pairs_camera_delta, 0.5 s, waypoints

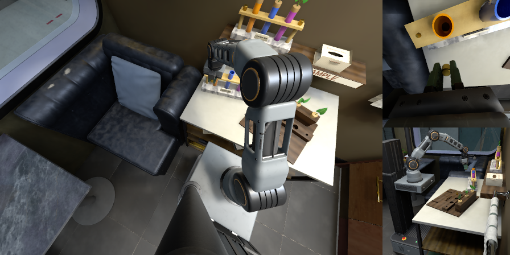R 117 -266 695, 5 25 97, 93 34 -14, 18. Base. Camera 701, 0 -37 -93

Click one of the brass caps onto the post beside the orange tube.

position x=-14 y=-72 z=+36 rotation rx=+0.2 ry=-2.3 rz=-5.2 grip=-5
